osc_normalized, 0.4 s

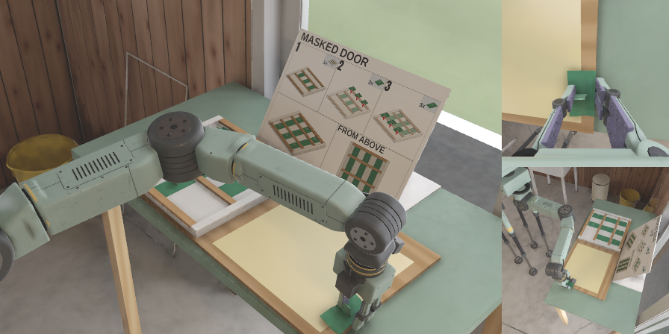R 777 -255 31, 10 21 -97, 21 -96 -18, 34. Camera 273 -821 854, 39 72 -58, 88 -48 -1

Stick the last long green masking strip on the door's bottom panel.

[0.004, -0.001, 0.009, 0.010, 0.001, -0.006, 1.00]
